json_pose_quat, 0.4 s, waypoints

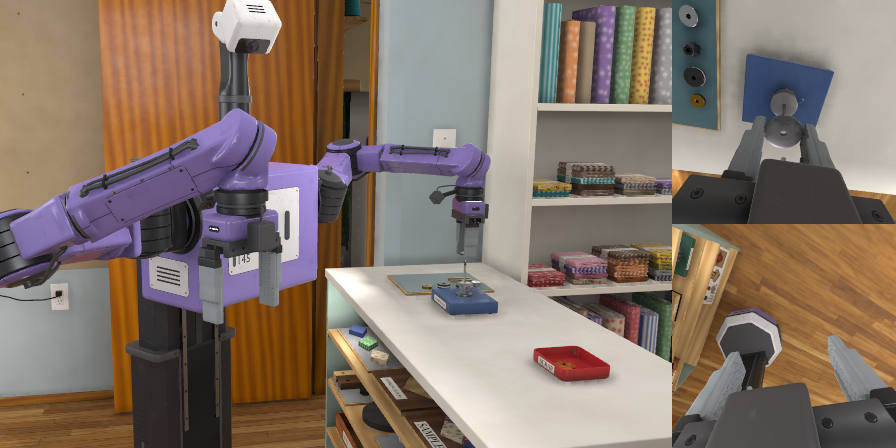R 415 -355 232, 0 0 -100, 0 -100 0, 94. L 276 549 142, -1 0 -100, 74 -67 0, 41. Base. Camera 1087 -1041 506, -59 79 -17, 80 61 1
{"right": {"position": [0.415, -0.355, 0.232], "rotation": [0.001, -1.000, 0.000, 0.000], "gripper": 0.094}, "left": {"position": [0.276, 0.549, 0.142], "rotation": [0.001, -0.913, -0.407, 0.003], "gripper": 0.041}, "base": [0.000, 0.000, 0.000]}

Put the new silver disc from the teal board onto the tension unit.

{"left": {"position": [0.277, 0.549, 0.117], "rotation": [-0.001, -0.932, -0.363, 0.000], "gripper": 0.032}}
